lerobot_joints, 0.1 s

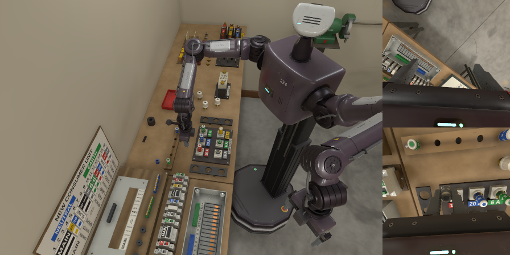R joints 89 35 -112 91 -67 -2 1, 494 -174 135, 1 0 -100, -59 -81 0, 20. L joints -3 139 -4 97 -74 47 104, 403 481 470, 0 0 -100, 0 100 0, 110. Torso joints 924. Base. Camera 771 594 1249, -24 -59 -77, -90 43 -5
{"right_j1.pos": 88.5, "right_j2.pos": 35.1, "right_j3.pos": -111.9, "right_j4.pos": 90.5, "right_j5.pos": -66.9, "right_j6.pos": -2.1, "right_j7.pos": 1.3, "right_grip.pos": 18, "left_j1.pos": -2.9, "left_j2.pos": 138.9, "left_j3.pos": -3.6, "left_j4.pos": 96.9, "left_j5.pos": -74.2, "left_j6.pos": 47.5, "left_j7.pos": 103.6, "left_grip.pos": 100, "t1.pos": 924.5, "forward.pos": 0.0, "left.pos": 0.0, "turn_left.pos": 0.0}

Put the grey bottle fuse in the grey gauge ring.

{"right_j1.pos": 87.5, "right_j2.pos": 36.3, "right_j3.pos": -110.3, "right_j4.pos": 101.2, "right_j5.pos": -68.8, "right_j6.pos": -6.4, "right_j7.pos": 10.0, "right_grip.pos": 9, "left_j1.pos": -3.0, "left_j2.pos": 138.9, "left_j3.pos": -3.6, "left_j4.pos": 96.9, "left_j5.pos": -74.2, "left_j6.pos": 47.5, "left_j7.pos": 103.6, "left_grip.pos": 100, "t1.pos": 924.4, "forward.pos": 0.0, "left.pos": 0.0, "turn_left.pos": 0.0}
